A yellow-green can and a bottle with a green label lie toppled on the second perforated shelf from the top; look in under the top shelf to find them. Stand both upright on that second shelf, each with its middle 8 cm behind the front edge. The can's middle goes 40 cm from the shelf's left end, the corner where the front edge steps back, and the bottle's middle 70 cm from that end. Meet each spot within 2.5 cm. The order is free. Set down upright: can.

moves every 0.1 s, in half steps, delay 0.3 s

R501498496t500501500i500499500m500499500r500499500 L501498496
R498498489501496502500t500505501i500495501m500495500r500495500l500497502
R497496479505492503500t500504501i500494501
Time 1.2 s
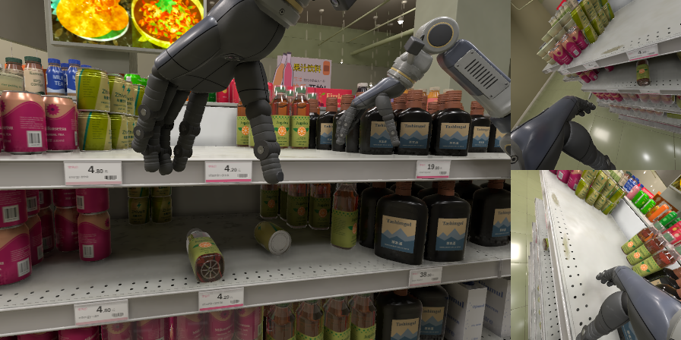C507 R564505413500600500416500554096t515488623i521606624m504606625r487607622l472604602e647503398 L491511319500600500584500446096t515512623i521394624m504394625r487393622l472396602e492488234

R494496466511486507500t500506501i500495501m500495500r500495500l500497502
R490496455514480510500t500503501i500499500m500500501r500496500l500497502
R488498448516476510500t500515502i500493501m500497500
R484500445516474512500t500501500i500499500
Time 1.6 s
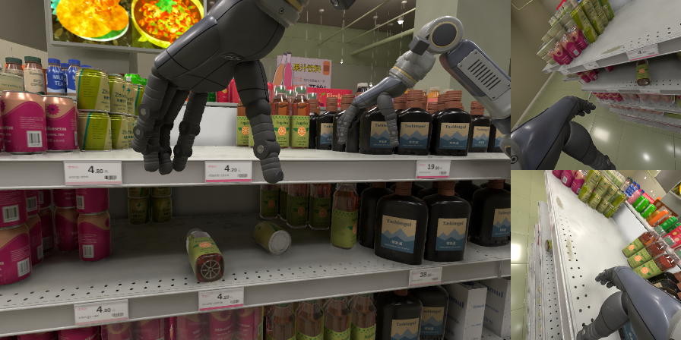C507 R562505409497600504413495549093t515493624i521599625m504601625r488601622l472601604e647505397 L491510319500600500584500446096t515512623i521394624m504394625r487393622l472396602e492488234

R481504442516472512500t500513501i500494501m500496500e502524492 L502500499
R477508441516472510500t500495499i500502500m500500499
R475516443517472508500t500495499m500499500
R470522444519470507500i500503499
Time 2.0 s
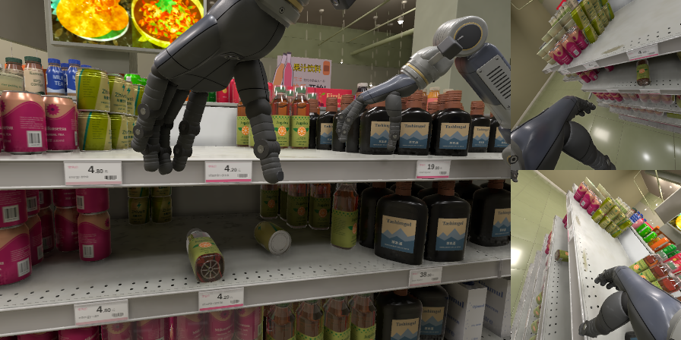C507 R558505398487598515406483529081t515501625i521596626m504598625r488599622l472599605e648510396 L491510319500600500584500446096t515512623i521394624m504394625r487393622l472396602e492488234

R467528447519470505500
R463536450518472502500
R461544458516474500500i500501500
R459552464517474498500e479522495
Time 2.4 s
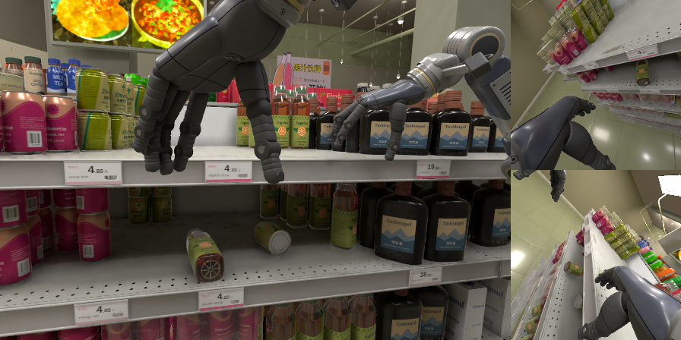C507 R551510386477594525403476504086t515496625i521597626m504598625r488599622l472599605e645517394 L491511319500600500584500446096t515512623i521394624m504394625r487393622l472396602e492488235

R457558473519476496500e479520495
R455562481519478496500e477522494
R455568489521482497500
R455574500525484498500m500501500
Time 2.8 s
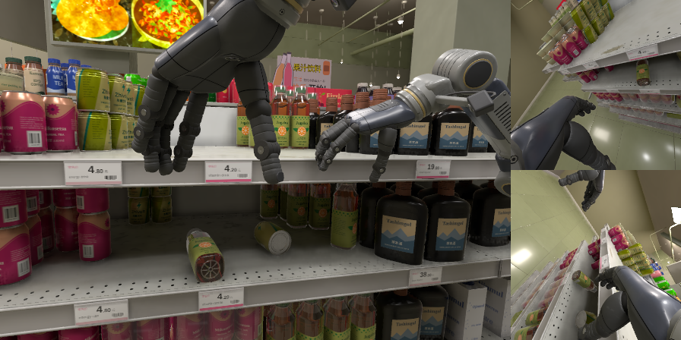C507 R541522379473591533404478482087t515496624i521598625m504598625r488599622l472599605e640522393 L491511319500600500584500446096t515512623i521394624m504394625r487393622l472396602e492488235

R457576508529484499500
R461578517531488501500
R466576531532492503500e505528481
R471572543534494506500
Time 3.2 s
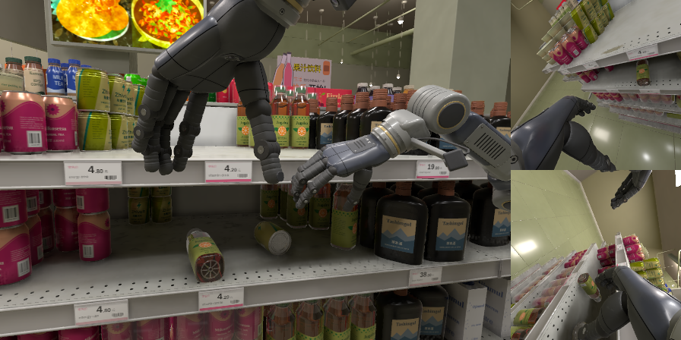C507 R531538379471584546407486466087t515496624i521598626m504598625r488599622l472599605e636529391 L491511319500600500584500446096t515512623i521394624m504394625r487393622l472396602e492488235

R479562555533496510500
R487552563530500511500
R493540566528502513500
R495530565525502514500
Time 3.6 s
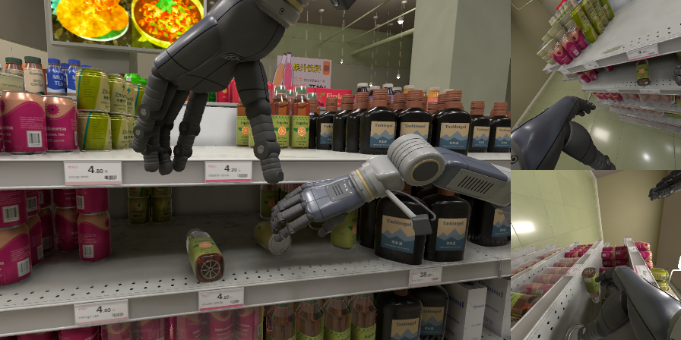C507 R523553389465569563409492458087t515496624i521598626m504598625r488599622l472599605e638535385 L491511319500600500584500446096t515512623i521394624m504394625r487393622l472396602e492488235

R499518557520502511500
R499508547515502508500
R501504529509502506500
R502500511
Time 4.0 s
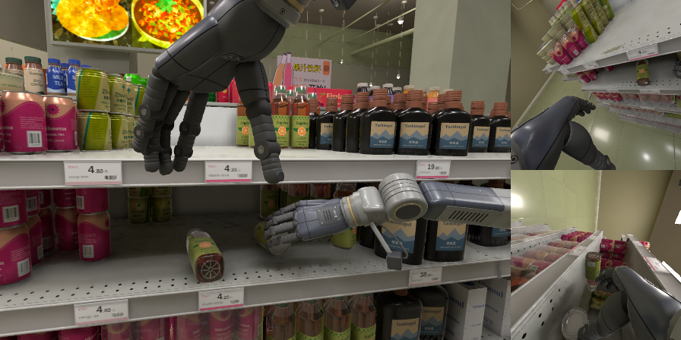C507 R521560404460552576410492458087t515496624i521598626m504598625r488599622l472599605e642541379 L491510319500600500584500446096t515512623i521394624m504394625r487393622l472396602e492488235

hold
hold
hold
hold
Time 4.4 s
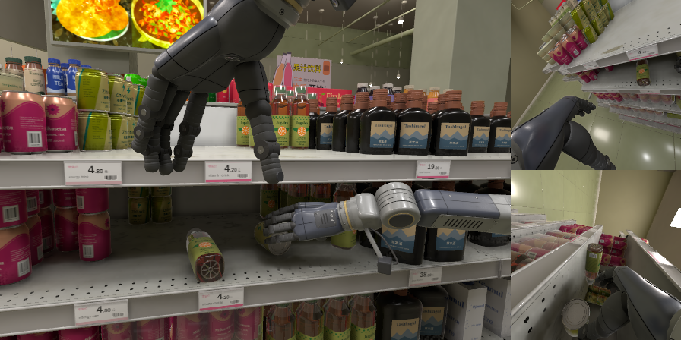C507 R521561408460548578409491459087t515496624i521598626m504598625r488599622l472599605e643542378 L491511319500600500584500446096t515512623i521394624m504394625r487393622l472396602e492488235

hold
R503496497
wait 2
R502500500
R500500518506502501500
R498502536510502502500
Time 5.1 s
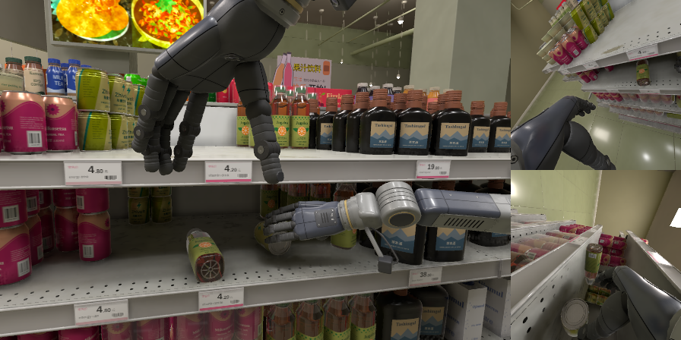C507 R521560408460548578409491459087t515496624i521598626m504598625r488599622l472599605e643542378 L491511319500600500584500446096t515512623i521394624m504394625r487393622l472396602e492488235

R494508544510500502500
R491514545510500500500
R490520541507500496500
R486524532504498493500
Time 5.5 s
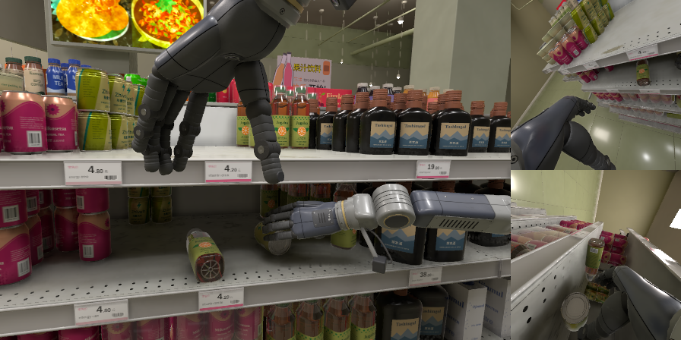C507 R520561415460543581409492459087t515496624i521598626m504598625r488599622l472599605e642542379 L491510319500600500584500446096t515512623i521394624m504394625r487393622l472396602e492488235

R486524525502498492500
R485520521502500492500
R488516518501500494500
R491510512501500496500
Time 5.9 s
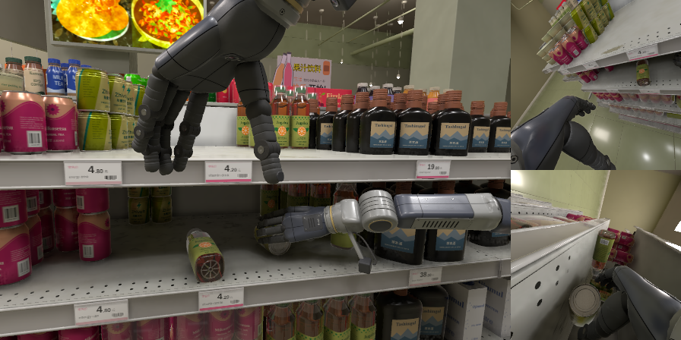C507 R517566423461542582409498458087t515496624i521598626m504598625r488599622l472599605e638538383 L491511319500600500584500446096t515512623i521394624m504394625r487393622l472396602e492488235

R494506509
R497502505500500498500
R500500502
hold
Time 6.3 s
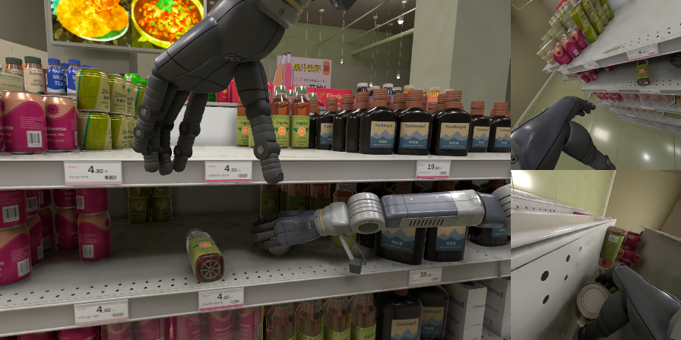C507 R515569427463543582409501458087t515496624i521598626m504598625r488599622l472599605e634537385 L491511319500600500584500446096t515512623i521394624m504394625r487393622l472396602e492488235

hold
R500498498t500504500i500496500m500496500r500496500l500499501
Rm500495500r500495500l500498501
Rt500504500i500496500m500495500r500495500l501497501
Rt500504500i500496500m500495500r500495500l501495502
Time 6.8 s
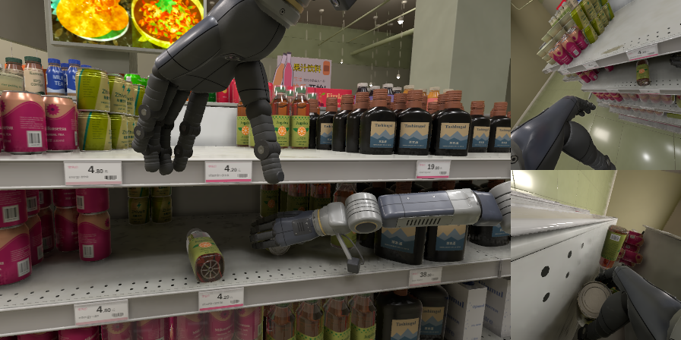C507 R514570427463543582409502458086t515497625i521597626m504598625r488598622l472599605e633536386 L491510319500600500584500446096t515512623i521394624m504394625r487393622l472396602e492488235

Rt500504500i500496500m500495500r500495500l500495502
Rt500504500i500496500m500495500r500495500l500494502
Rt500504500i500496500m500495500r500495500l499495501
Rt500499500i500496500m500495500r500495500l500497500
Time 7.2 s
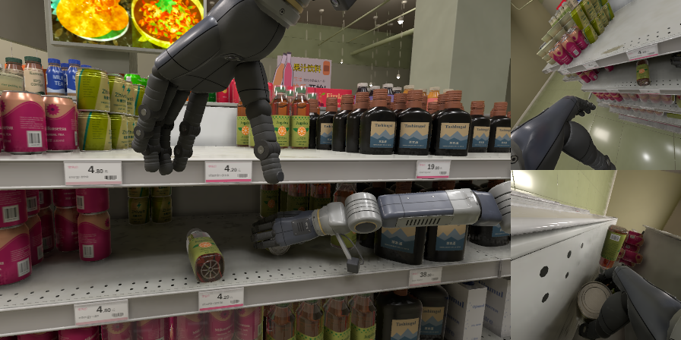C507 R514570427463543582409502458074t515502625i521591626m504591625r488591622l473591608e633536386 L491511319500600500584500446096t515512623i521394624m504394625r487393622l472396602e492488235

Ri500496500m500495500r500495500l499500499
Ri500496500m500495500r500495500l499502499
Ri500496500m500495500r500495500l499503498
Ri500495500m500495500r500495500l499503498
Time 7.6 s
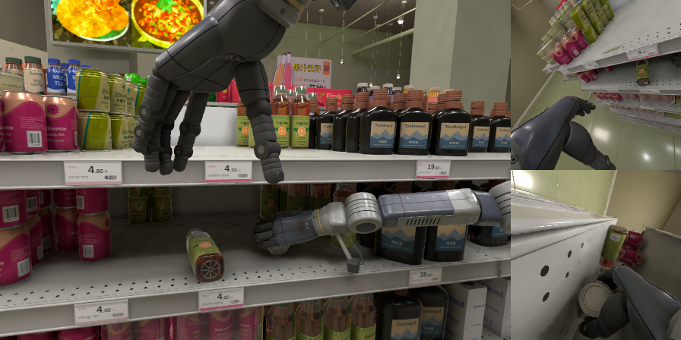C507 R514570427463543582409502458067t515503625i521587626m504585625r488585622l473583611e633536386 L491511319500600500584500446096t515512623i521394624m504394625r487393622l472396602e492488235

Ri500496500m499500500r500495500l499508498
Ri500495500m500501500r500495500
Ri500495500r500495500
Rt500501500i500499500m500499500r500498500l500503499
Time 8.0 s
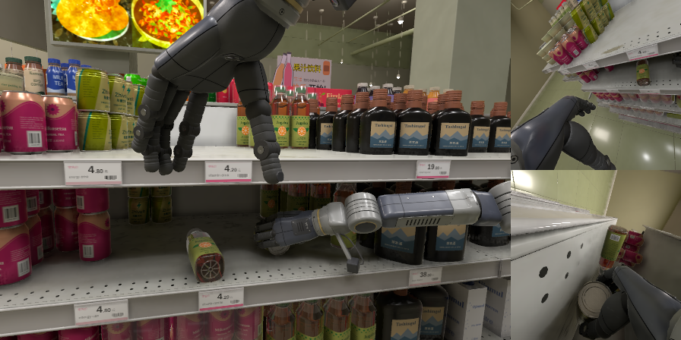C507 R514570427463543582409502458064t515502625i521581626m504581626r488578622l473584611e633536386 L491511319500600500584500446096t515512623i521394624m504394625r487393622l472396602e492488235

Rt500513500i500495499m500496499l500501500
Rt501526498i500489498m500493498r500501500l500499500
Rt502534496i500484497m500491498
R501494494499500504500t502531496i499483497l500498501
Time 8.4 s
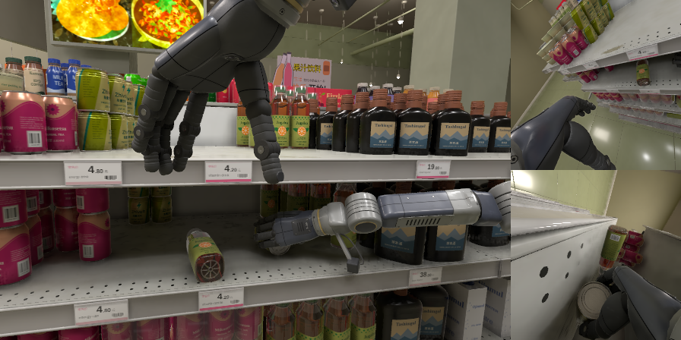C507 R514570427463543582409502458061t515504625i521579625m504580625r488575622l472590609e633536386 L491511319500600500584500446096t515512623i521394624m504394625r487393622l472396602e492488235

R500490492498500508500t502532496i499480497m501487498r500497500l500498501
R497482487499502512500
R494474482498504516500l501500500
R489474479497510514500i499480496l500501500
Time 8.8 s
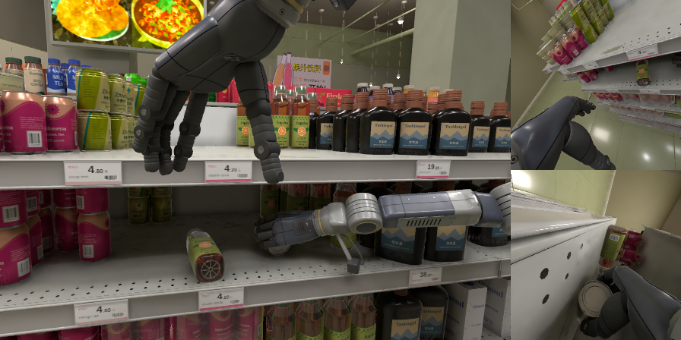C507 R514569427462543582409499458059t516506624i521579625m504580625r488575622l472588609e634537385 L491511319500600500584500446096t515512623i521394624m504394625r487393622l472396602e492488235

R487478478498514508500
R487484478497516503500
R493492486498516500500
R498496491t499533495m500489497
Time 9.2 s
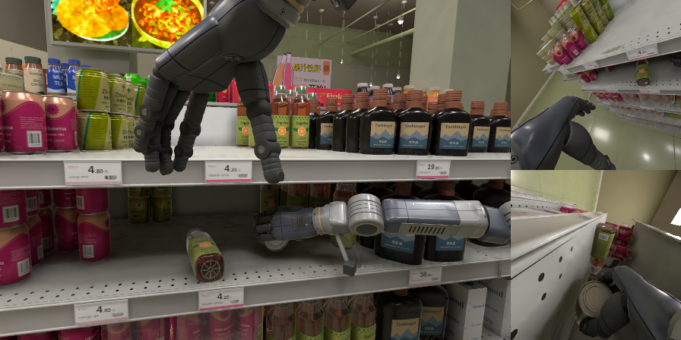C507 R512565423464541583407490465058t517506625i521579625m504580626r488573622l473588610e631546377 L491510319500600500584500446096t515512623i521394624m504394625r487393622l472396602e492488235

R501496496500502500500
hold
hold
R499496498500506500500
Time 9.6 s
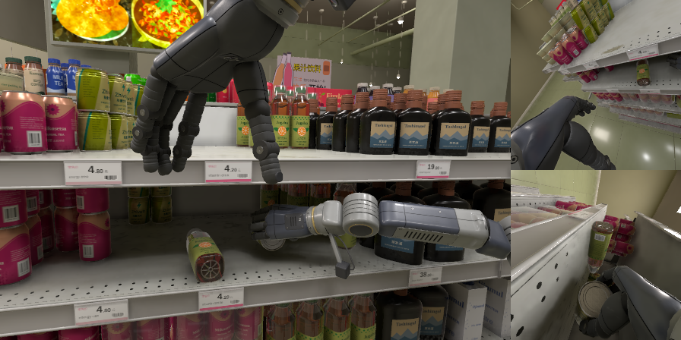C507 R511564422470543585405490472058t517506625i521579625m504580626r488573622l472588610e627550372 L491511319500600500584500446096t515512623i521394624m504394625r487393622l472396602e492488235

R495494495500512498500
R492496492499518496500
R492494492497524493500
R492494490497530493500
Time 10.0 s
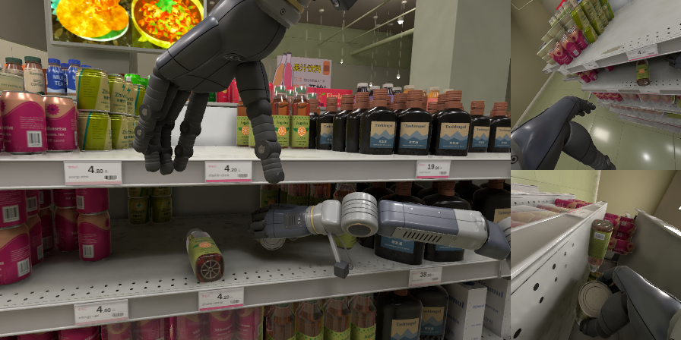C507 R510564422474543586403490476058t516506625i521579625m504580626r488573622l472588610e625551371 L491510319500600500584500446096t515512623i521394624m504394625r487393622l472396602e492488235

R492494492499534496500
R492494492500536498500
R490490491502536499500
R490490489502536499500
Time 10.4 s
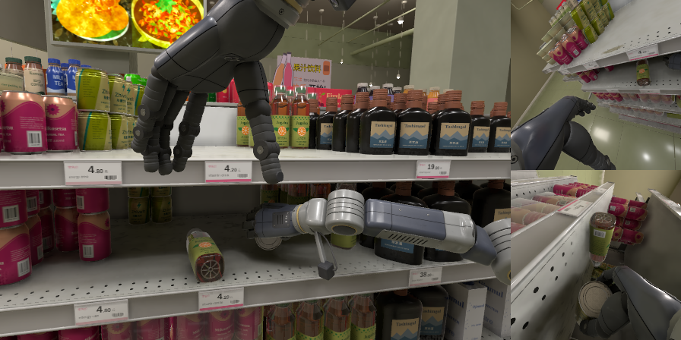C507 R509564420496546589400494498058t516506625i521579625m504580626r488573622l472588610e613552368 L491511319500600500584500446096t515512623i521394624m504394625r487393622l472396602e492488235

R493492488502536500500t498533495
R495494488504536501500
R497494487504536501500
R499494485505536503500r500495499
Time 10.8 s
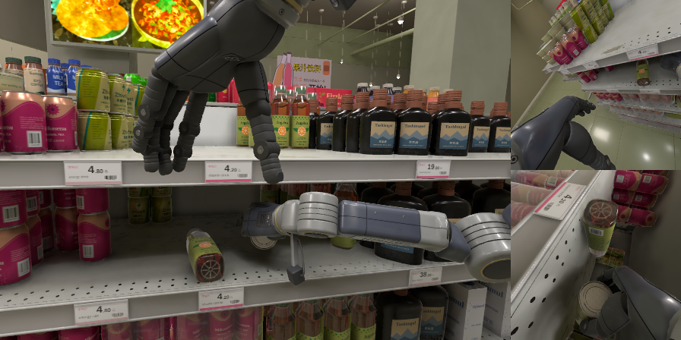C507 R507562419521545587404495526058t516506625i521579625m504580626r488573622l472588610e599548368 L491511319500600500584500446096t515512623i521394624m504394625r487393622l472396602e492488235

R501496486505536503500
R502500484505536503500
R504504482505536503500m501488497r501498499
R508514483505534505500
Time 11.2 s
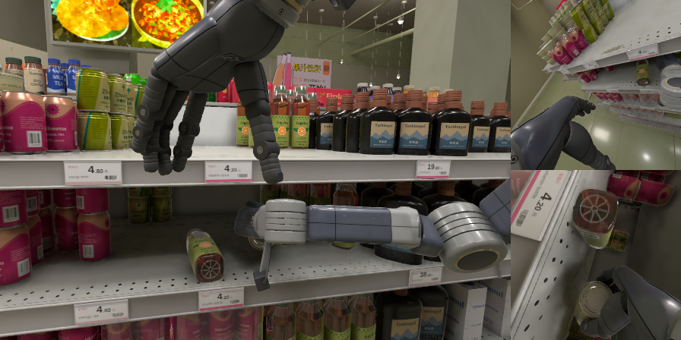C507 R507562415547543577417491555058t515506624i521579625m504580625r487572622l472588610e586543364 L491511319500600500584500446096t515512623i521394624m504394625r487393622l472396602e492488235

R510524484504532507500
R507524487504522507500
R504520493505510505500 L502498499
R505514497503504503500
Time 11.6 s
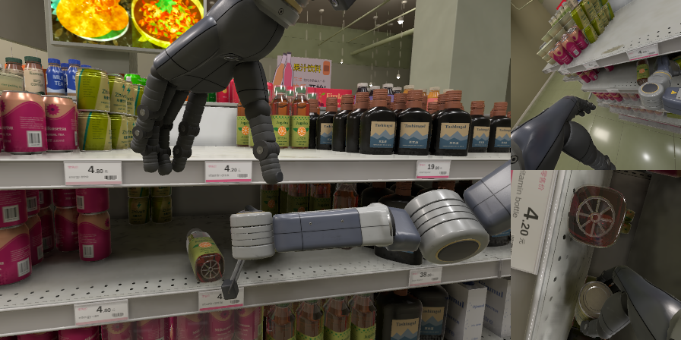C507 R509565412562543566433486573058t515506624i522579625m504580625r488572621l472588610e573536358 L491511319500600500584500446096t515512623i521394624m504394625r487393622l472396602e492488235

R504506499502500500500
R502502500
hold
hold
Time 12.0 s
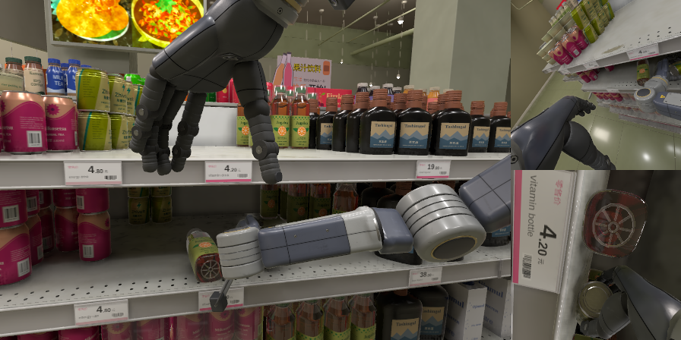C507 R509569411564543564436482575058t515506624i522579625m504580625r488572621l472588610e571535355 L491510319500600500584500446096t515512623i521394624m504394625r487393622l472396602e492488234

Rt501525498i499486498m500491498r500498500
Rt500509500i500495500m500497500r500499500
Rt500499500i500501500m500501500r500501500
Rt500498500i500502500m500502500r500502500l500502499
Rt499497500i500503500m500503500r500504500l500504499
